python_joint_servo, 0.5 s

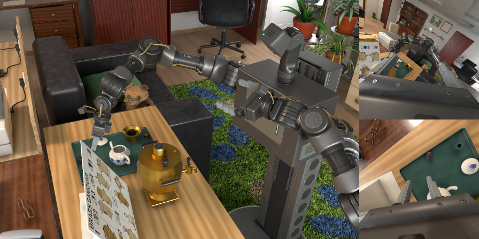R joints 112 34 -126 75 -61 8 -19, 685 -389 136, 31 -8 -95, -48 -88 -8, 39. L joints 98 51 -45 142 -39 -2 -32, 362 60 503, 25 -97 -7, -93 -26 28, 110. Torso joints 642. Base. Camera 1052 829 1094, -45 -70 -56, -84 54 1
right.servo_j([1.948, 0.597, -2.197, 1.306, -1.058, 0.133, -0.330])
right.gripper.move(0.039)
left.servo_j([1.714, 0.883, -0.792, 2.484, -0.686, -0.026, -0.555])
left.gripper.move(0.110)
torso.move(0.642)
base.move(0.000, 0.000, 0.000)

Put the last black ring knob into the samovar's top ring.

right.servo_j([1.752, 0.602, -2.187, 1.021, -0.928, 0.120, -0.723])
left.servo_j([1.711, 0.886, -0.791, 2.487, -0.684, -0.026, -0.556])
